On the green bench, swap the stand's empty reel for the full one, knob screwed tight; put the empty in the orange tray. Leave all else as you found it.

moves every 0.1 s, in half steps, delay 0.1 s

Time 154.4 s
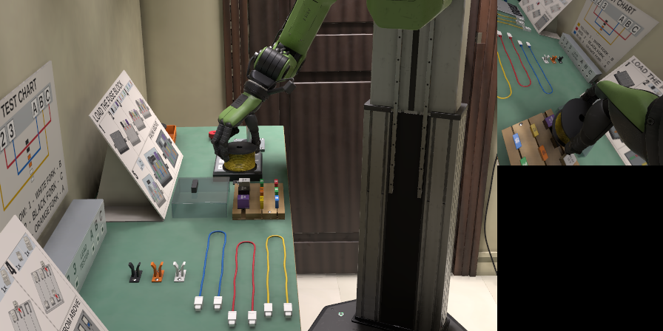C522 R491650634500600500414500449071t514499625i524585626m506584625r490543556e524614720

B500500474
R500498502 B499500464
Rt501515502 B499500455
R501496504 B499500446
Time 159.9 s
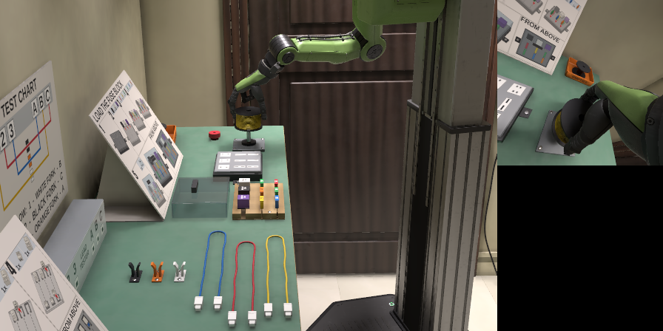C522 R496662740500600500404500527072t515498625i524585626m506584626r490543556e587614765

R502540500500492500500
R501534498500494500500
R501524498500496500500
R502512500
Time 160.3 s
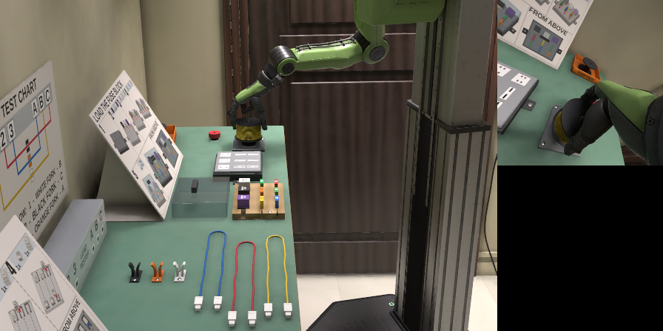C522 R496670740500600500402500522073t514498625i524585626m506585626r490543556e589616763

hold
hold
hold
R501500498t500507501i499495500m500495499
Rt500499500i500499500m500499500
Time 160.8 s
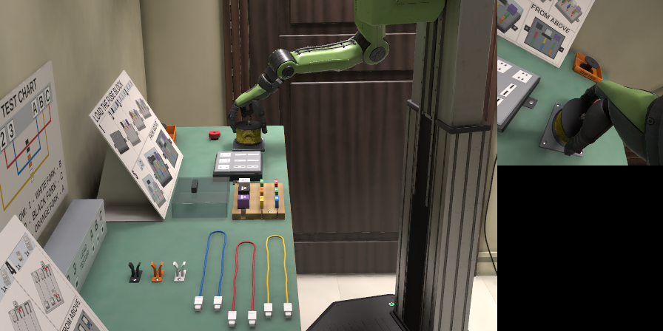C522 R496671740500600500402500522073t514497625i524586626m506585626r490543556e589616762

Rt500499500i500501500m500501500
Rt500498500i500502500m500502500
Rt501498500i500503500m500503500
Rt501497499i500512500m500512499r500499502
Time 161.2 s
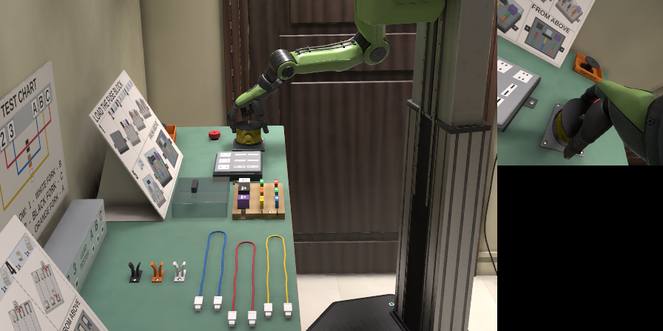C522 R496671740500600500402500522081t514493624i524589625m506588626r490543556e589616762

Rt501496499i500513500m500518499r500498506
Rt501495498m500513499r500497507
Rt500497499i500504499m500505499r500498506
Ri500501500r500499504
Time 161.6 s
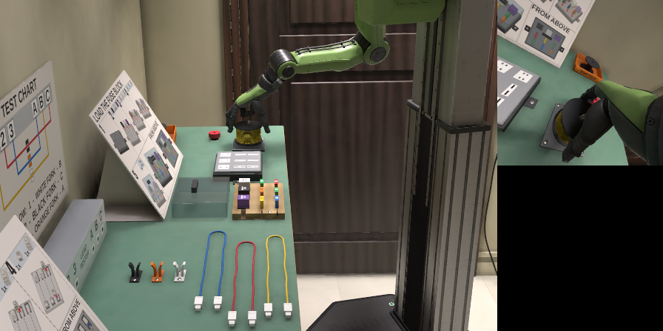C522 R496671740500600500402500522096t515488623i524602625m506604625r490540563e589616762

R500486500500502500500t500501501m500499500r500500503
R500464500500506500500t500503501
R493448506500514500500i500499500
R479440515500522500500
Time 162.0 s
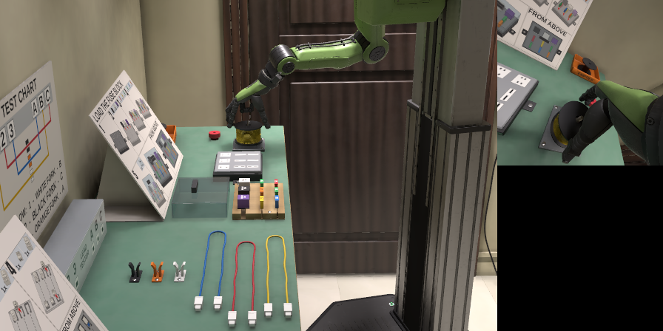C522 R495665740500600500404500527096t515490624i524603625m506603625r490540566e587615765

R457452527500528500500
R434478543502534500500
R419498555502536500500
R412502561500534500500
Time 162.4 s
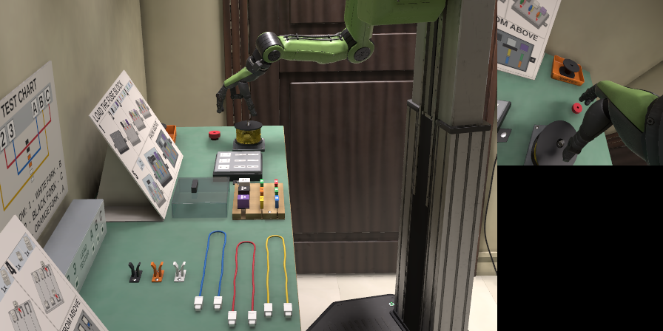C522 R483659748500600500413500549096t515491624i524602625m506603625r490540566e573615765

R421514556500526500500
R441534545
R466548529500498502500
R487548515500490502500
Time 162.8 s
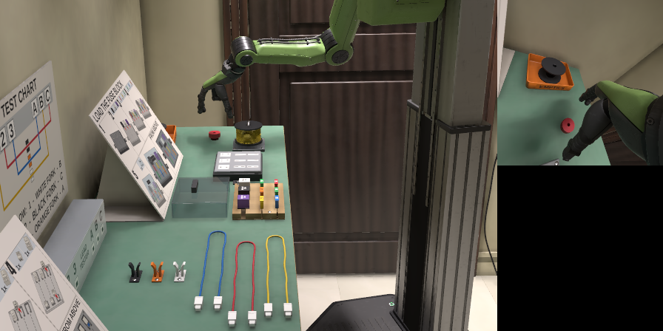C522 R469666757500600499418501558096t515491624i524602625m506603625r490540566e562616762

R499534506500490502500
R502516501
hold
hold
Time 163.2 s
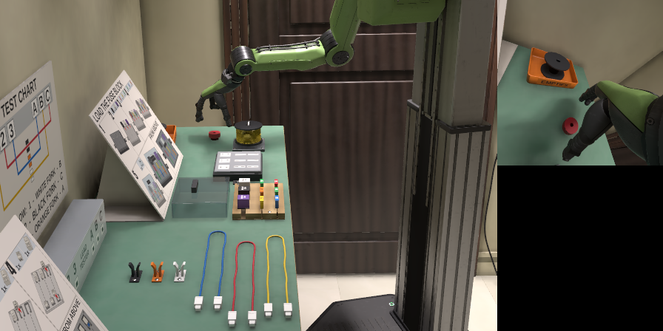C522 R469670758500600500416500554096t515491624i524602625m506603625r490540566e563616762

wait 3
Ri498501500m500493500
Rt500499500i496502500m499469493
Rt500497499i493502499m499448472
Ri493501499m500453455
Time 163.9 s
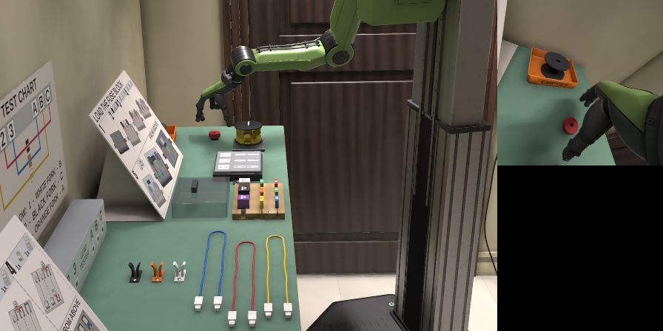C522 R469670758500600500416500554087t515490624i521604625m505581621r490540566e563616762

Rm501475463
Ri498502499m501493481
Rt500499500m501498493
Rm500499495
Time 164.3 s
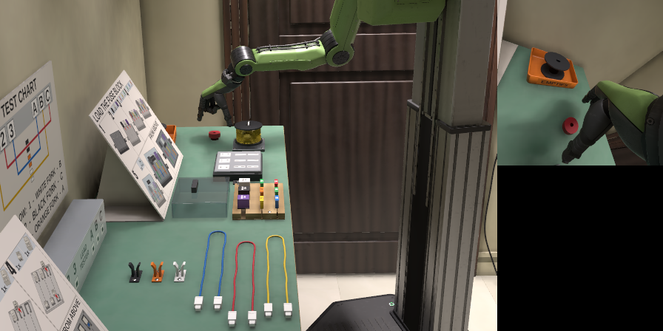C522 R469670758500600500416500554071t515488623i515604624m506544579r490540566e563616762

Rm500500496
R500502500t500504501i500496501
R500512500500498500500t500511501i500488501
R498526500500494500500t500515501i500488500
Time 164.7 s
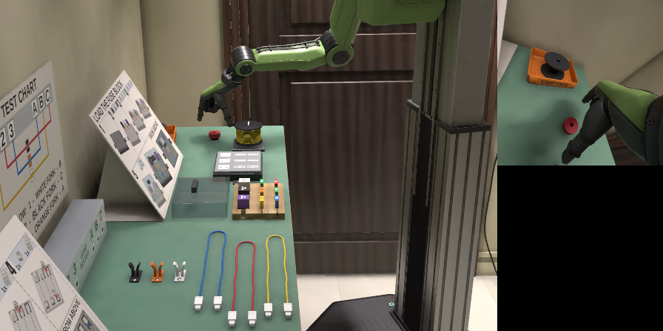C522 R469671758500600500416500554067t515490624i515600626m506544574r490540566e563617761

R499536502500492500500t500513500i500492499
R500540502500492500500t500512500i500491499
R500536502500492500500t500508500i500493500
R500526502500494500500t500507500i500492500m500500499
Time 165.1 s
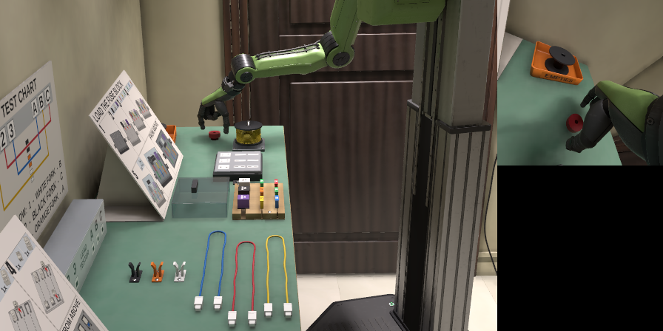C522 R469679758500600500413500549043t515507624i515586625m506544574r490540566e563618759

R500514500t500503500i500497500m501500500
R500504500t500504500i500496500m500500501
Rm500500501
Rt500506500i500492500m500500499
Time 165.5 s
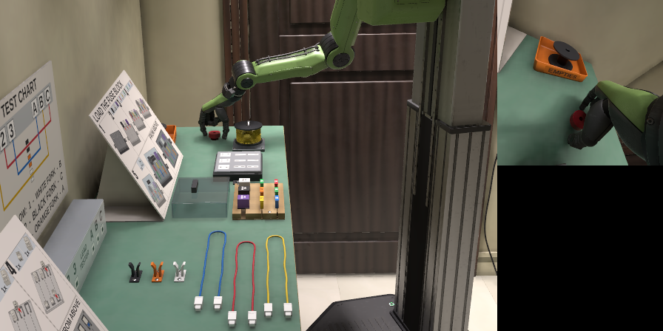C522 R469681759500600500412500548034t515513624i515580625m506544575r490540566e563618759

Rt500501500i500499500m500500499
hold
Rt500499500
R498500500
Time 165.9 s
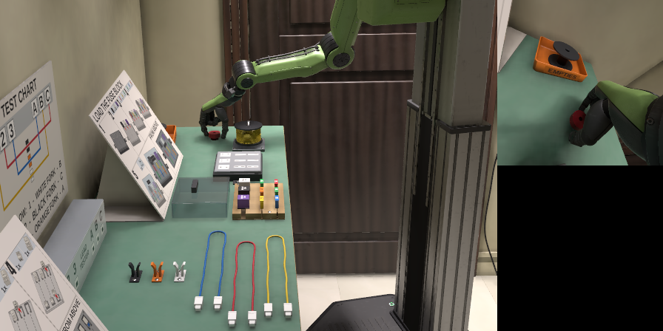C522 R469681759500600500412500548031t515515624i515578625m506544574r490540566e563618759

hold
hold
hold
Rt500505500i500495500
hold
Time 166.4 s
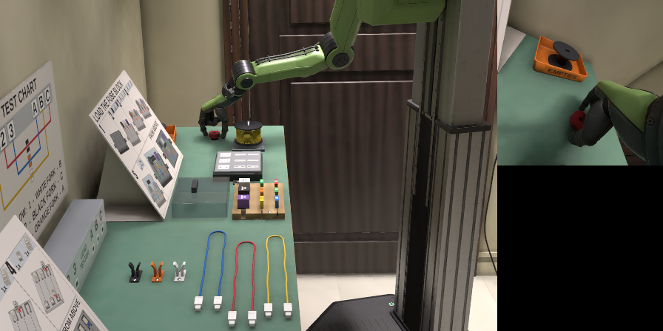C522 R469681759500600500412500548030t515516624i515577625m506544574r490540566e563618759

Rt500505500i500495500
Rt500504500i500495500
Rt500504500
Rt500504500i500496500m500500501
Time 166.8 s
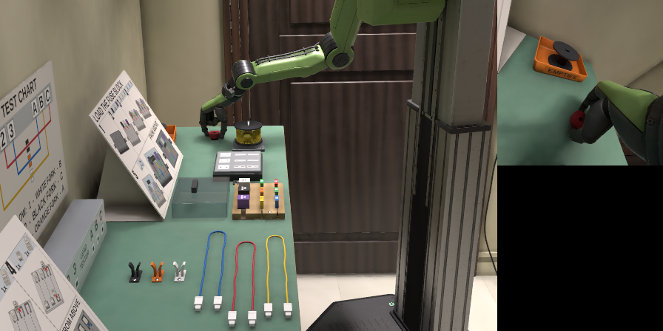C522 R469681759500600500412500548021t515522624i515571625m506544574r490540566e563618759

Rt500504500i500495500
Rt500502500i500497500
Rt501507498i501493498m500500498r500500499
Rt501512497i502489497m500500497r500500497
R500490500500502500500t501513497i502488497m500500497
R500470500500506500500i501488497m500500497r500500497
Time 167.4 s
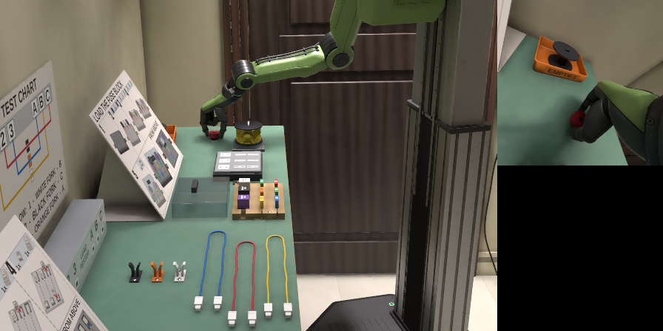C522 R469681759500600500412500548018t515524624i516569625m506543572r490540564e563618759

R500448500500512500500m500500497r500500497
R502430500500516500500m500500497
R509422494502516500500m500500497r500500497
R522420482500514498500
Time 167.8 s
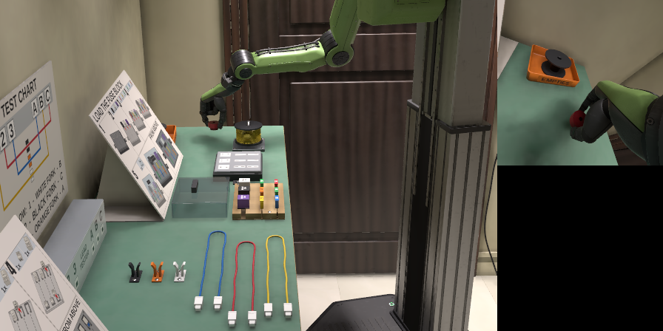C522 R469669759499600500417500556018t515524624i515569625m506544568r490540560e563616763

R542436469500504498500m500500497r500501497
R561464456500488500500
R572486449500476500500m500500497
R573496447500470498500m500501498r500501499
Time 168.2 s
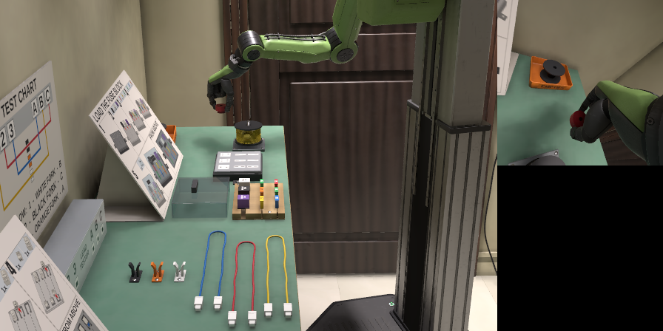C522 R481657750499600500415499552018t515524624i515569625m506544565r490541557e572615766

R566502449500470498500
R556504453500472498500
R544508462500476500500m500501499r500501499
R531514476498482500500
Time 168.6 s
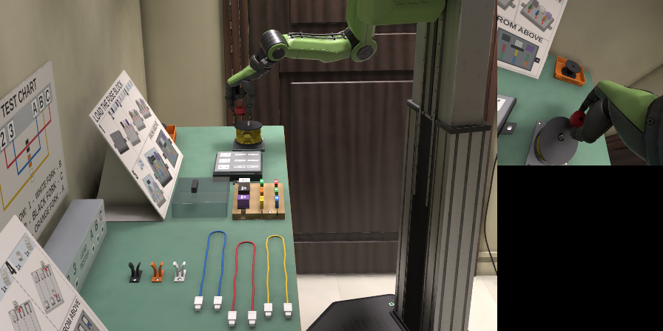C522 R493657742500600500406500535018t515524624i515569625m506545563r490542556e584614767

R517514486498490500500
hold
hold
hold
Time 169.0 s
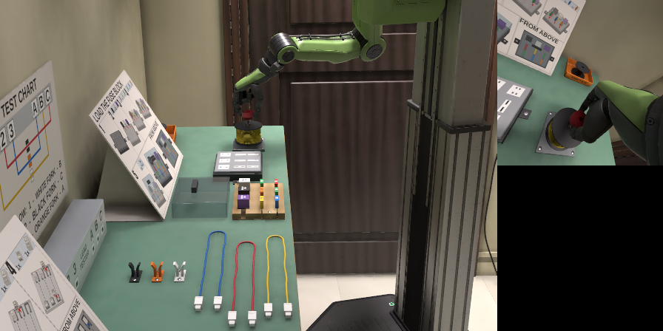C522 R496659740499600500404500529019t515524624i515569625m506545563r490543556e587614766

hold
R502502500
R501504498500498500500
R500508498
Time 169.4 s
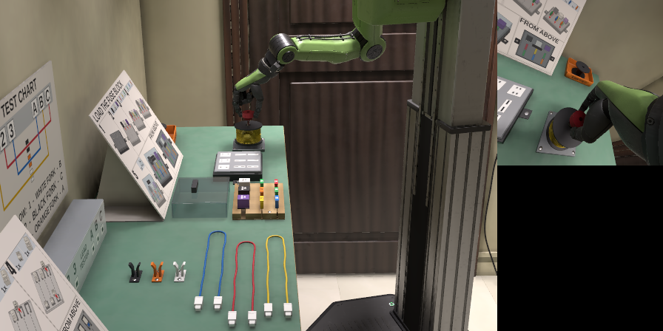C522 R496660739500600500404500529019t515524624i515569625m506545563r490543556e587614766

R500508498502498500500
R500508498500498500500
R500508500500498500500
R500508500
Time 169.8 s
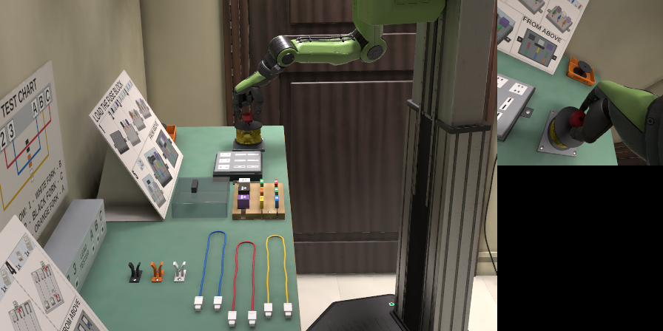C522 R496662739500600500404500527019t515524624i515569625m506545563r490543556e587615765

R500508500500498500500
R500506500
hold
hold
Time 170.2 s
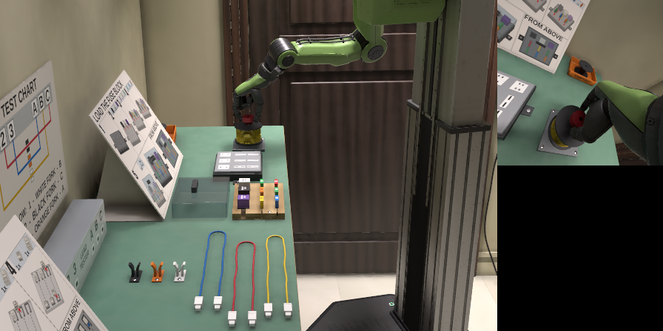C522 R496663739500600500404500526019t515524624i515569625m506545563r490543556e587615765

Rt501505499i501495499m500500501r500500501
Rt500496500i500504500m500500502r500499502
Rt498495500i502504500m500500503r500499503
Rt491497500i508502500
Rt485503500i515497500m500500502r500500502
Rt483508500i517493500m500500502
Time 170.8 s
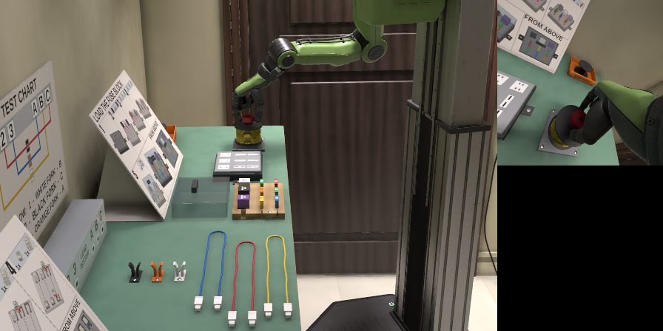C522 R496663739500600500404500526025t510520624i521572625m506545566r490542559e587615765

Rt488510500i511492500r500500501
Rt497510500i502491499m500500502r500500501
Rt505511500i495489498
Rt509512499i493488497r500500501
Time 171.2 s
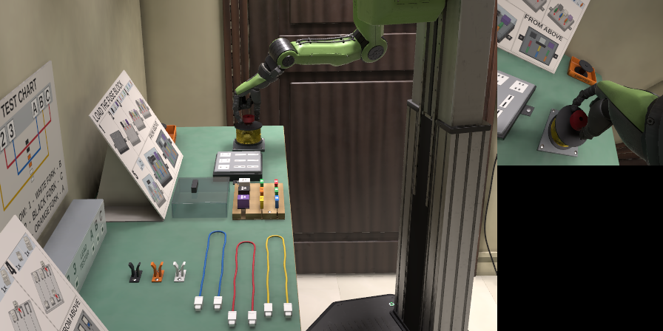C522 R496663739500600500404500526009t496530624i533562625m506545568r490542560e587615765

Rt510507500i494492498
Rt510506500
Rt511506499i493493497
Rt512506499i492494497r500500501
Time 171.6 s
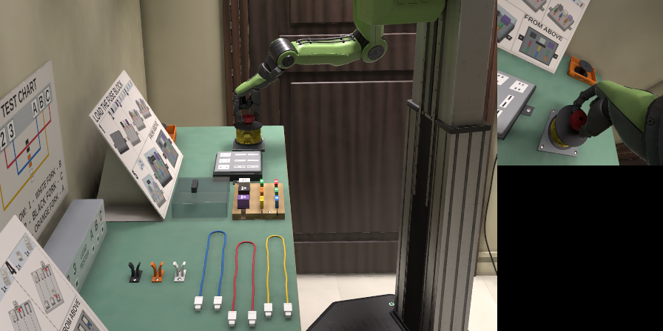C522 R496663739500600500404500526009t499530624i531562625m506545568r490542561e587615765

R500500498t513507498i491494497m500500501
Rt514508498i492493497
Rt514509497i493492497
Rt513511497i494490497
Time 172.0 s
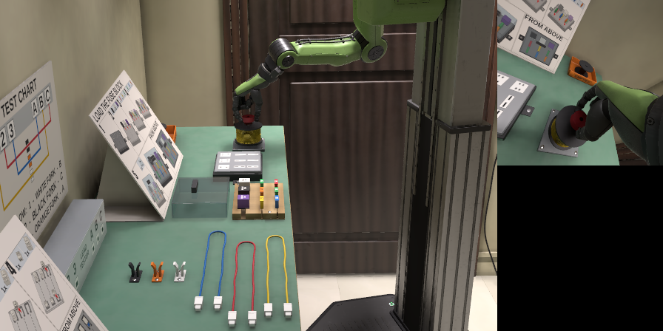C522 R496663739500600500403500526017t507525624i522567625m506545569r490542562e587615765

R502498500i495490497
Rt504500500i497501500
Rt502496500i499504500
R500498498t500496500i500504500
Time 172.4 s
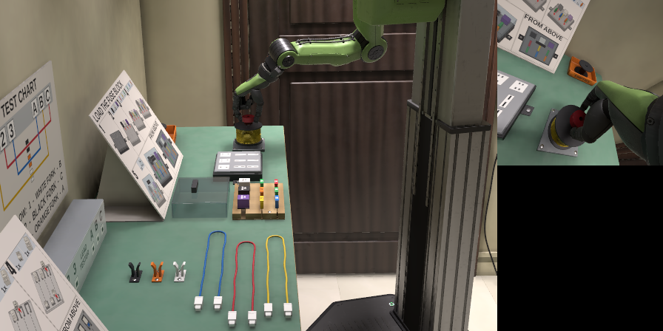C522 R496663740500600500404500526020t515522624i515570625m506545569r490542562e588615765

R500500498t495497500i505502500
Rt487501500i512498500
Rt482507500i517494500
Rt484509500i514492500
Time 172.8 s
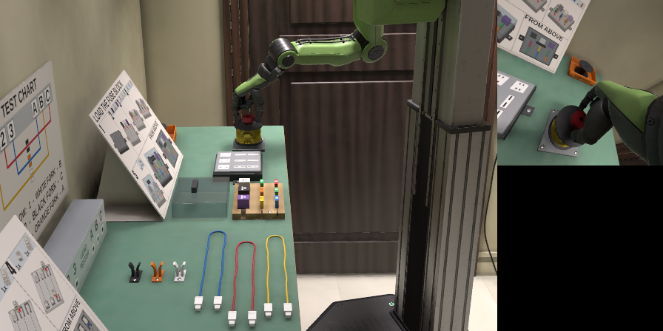C522 R496663739500600500404500526024t506520625i524572625m506545569r490542562e587615765

Rt493510500i506491500
Rt503511500i498490499
Rt509512499i493488497
Rt511508500
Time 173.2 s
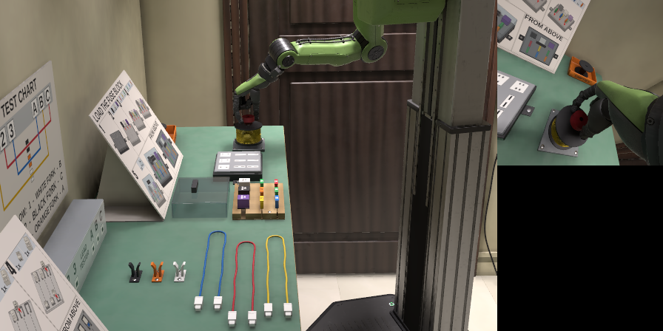C522 R496663739500600500404500526008t496531625i532561625m506545569r490542562e587615765

Rt511507500i495493498
R500498500t511506500i494493498
Rt512506499i493494497
Rt513507498i492494497
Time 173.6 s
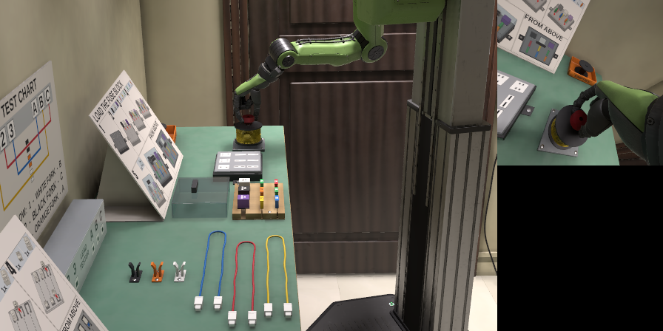C522 R496663739500600500404500526010t500529625i530563625m506545569r490542562e588615765

R500500498t513507498i491493497
Rt513509498i492492497
R502498500t513510497i493491497
Ri495490497
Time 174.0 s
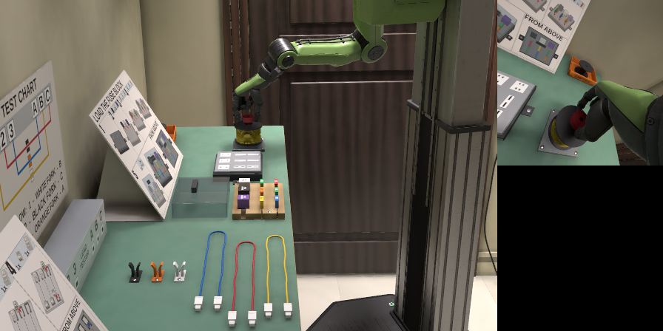C522 R496663739500600500403500526018t510524625i519569625m506545569r490542562e587615765

Rt505500500i495500500
Rt502497500i498503500
Rt501496500i499504500
Rt498497499i503503499
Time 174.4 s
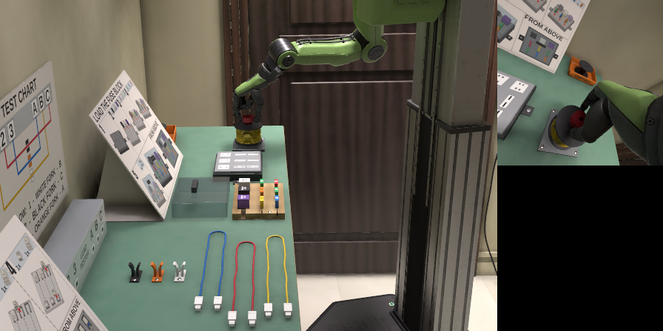C522 R496663739500600500404500526022t515522625i515572625m506545569r490542562e588615765

Rt491499500i510500500
Rt484504500i516495500
Rt482509500i516491500
Rt489510500i509491500
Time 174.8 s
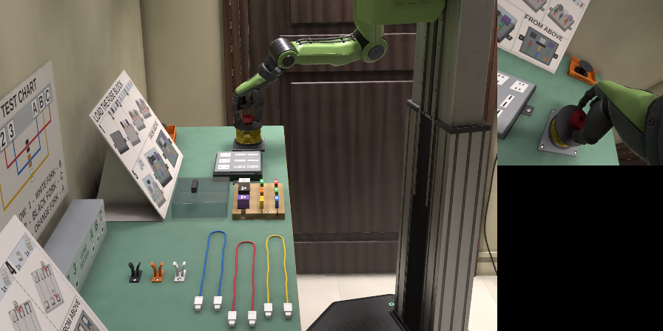C522 R496663739500600500404500526022t503521625i529571625m506545569r490542562e588615765

Rt499511500i501491499
Rt507512500i494489498
Rt510511499i493489497
Rt510507500i494492498
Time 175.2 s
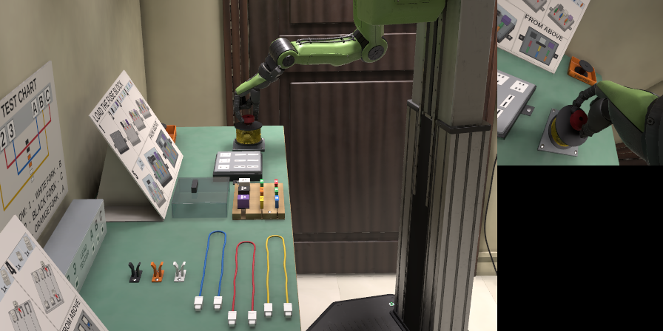C522 R496663739500600500404500526007t497532625i532561625m506545569r490542562e588615765

Rt511506500i494493498
R498500499t511505499i493493497
Rt512506499i492494497
Rt513507498i492494497
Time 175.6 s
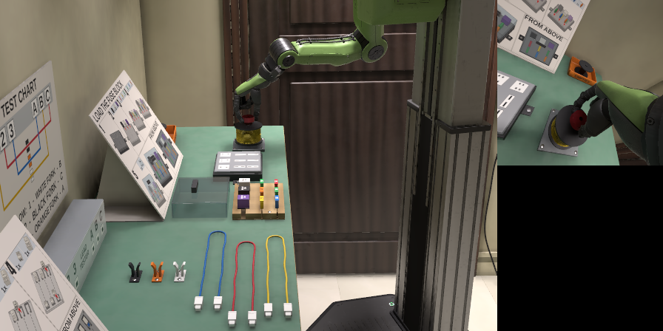C522 R496663739500600500403500526011t500528624i529563625m506545569r490542562e587615765

Rt514508498i492493497
Rt514509497i493492497
Rt512511497i494491497
Rt510512497i496490497
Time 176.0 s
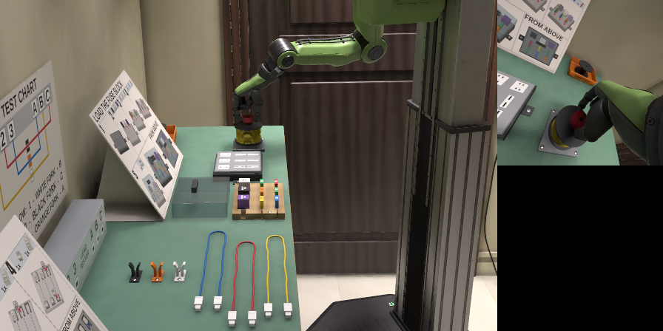C522 R495663739500600500403500526018t510524624i519568625m506545569r490542562e587615765

Rt504499500i497502500
Rt502496500i499505500
Rt500496500i501505500
Rt494498500i507502500
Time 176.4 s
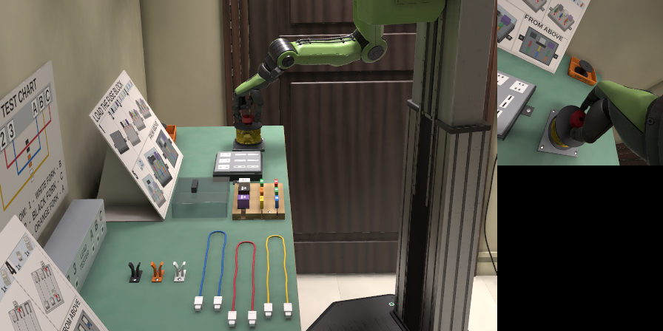C522 R496663739500600500404500526023t515521624i515572625m506545569r490542562e587615765

Rt486502500i514497500
Rt482507500i517492500
Rt486510500i512491500
Rt495510499i504491499
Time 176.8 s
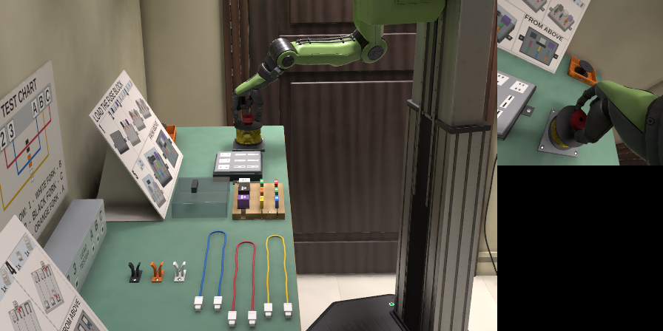C522 R496663739500600500404500526018t499523625i532568625m506545569r490542562e587615764

Rt505511499i497490498
Rt509512499i493489497
R500498500t510508500i494492498
Rt510506500i494494498
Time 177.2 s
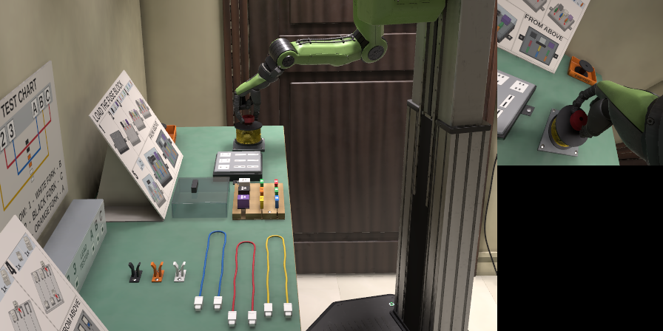C522 R496663739500600500404500526007t497531624i532560624m506545569r490542562e587615765

Rt511506500i494494498
Rt511506499i493494498
Rt512507498i492494497
Rt513508498i492493497
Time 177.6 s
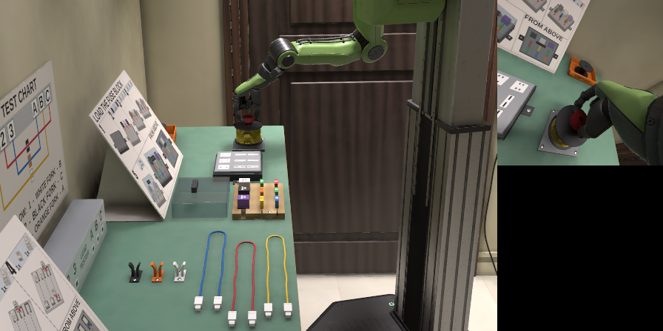C522 R496663739500600500404500526012t502528625i528564625m506545569r490542562e587615765

Rt513509498i492492497
Rt512510497i493491497
Rt511511497i495490497
Rt505499500i497501500
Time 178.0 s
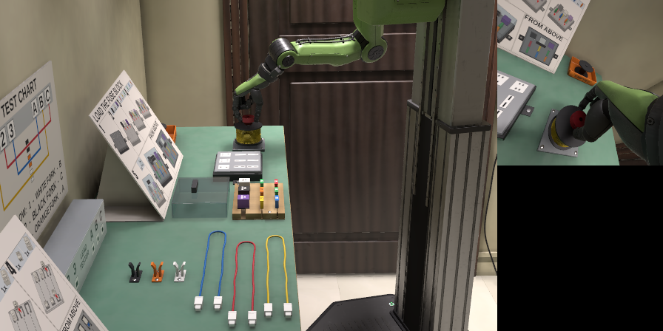C522 R496663739500600500403500526018t512524625i517568625m506545569r490542562e587615765

Rt502497500i499504500
Rt501496500i500505500
Rt496497500i504503500
Rt489500500i511499500
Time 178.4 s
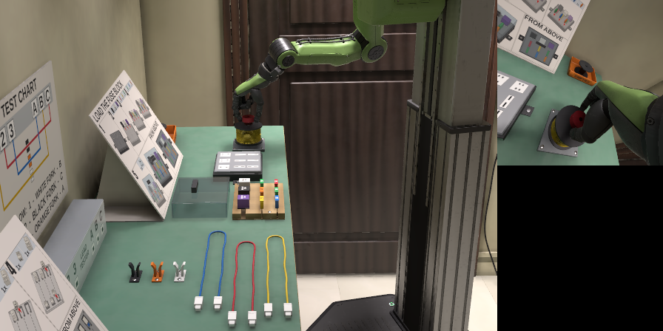C522 R496663739500600500404500526024t515520625i516573625m506545569r490542562e587615765

Rt483505500i516494500
Rt484509500i515492500
Rt491510500i507492500
Rt501511500i499490499
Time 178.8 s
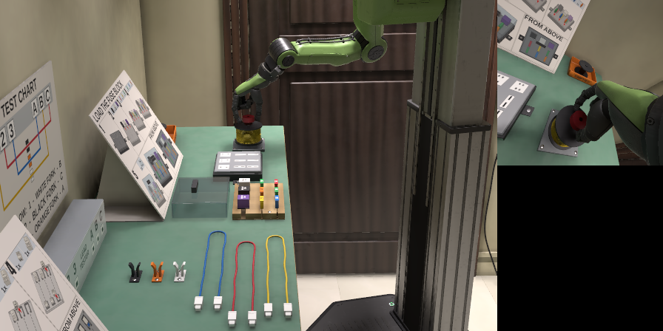C522 R496663739500600500404500526016t496525625i534567625m506545569r490542562e587615765

Rt508512499i494488497
Rt509512499i493489497
Rt510507500i494493498
Rt511506500
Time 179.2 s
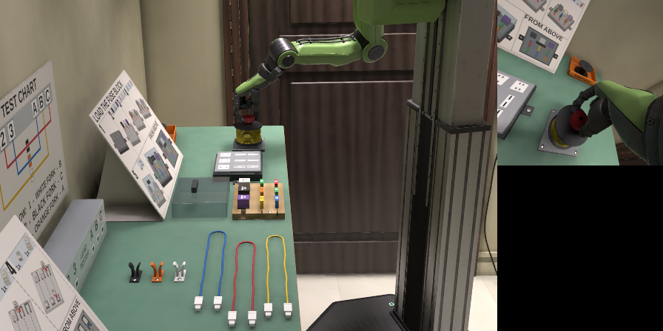C522 R496663739500600500404500526007t497531624i532561625m506545569r490542562e587615765

R500500500t512506499i494494497
Rt513507498i493494497
Rt513508498i491494497
R500500498t513508497i491493497
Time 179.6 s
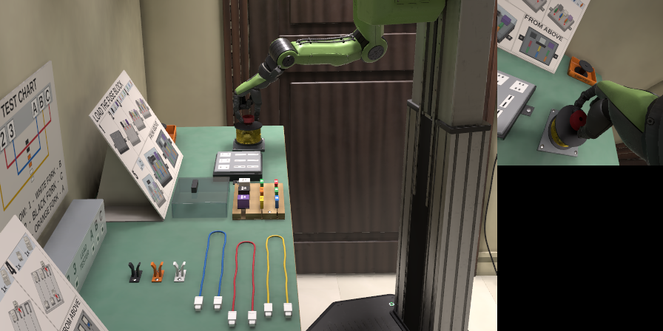C522 R496663739500600500404500526013t503527624i527565625m506545569r490542562e587615765

Rt512510497i492492497
Rt511511497i494490497
hold
R502498500t503498500i498503500
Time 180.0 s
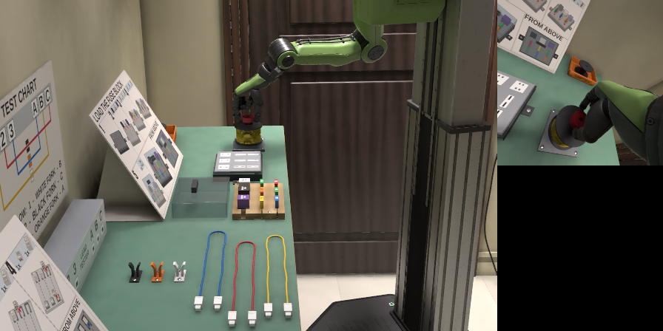C522 R496663739500600500403500526018t513524624i516568625m506545569r490542562e587615765

Rt501495500i499505500
Rt499496500i502505500
Rt492498500i508501500
Rt485503500i515496500
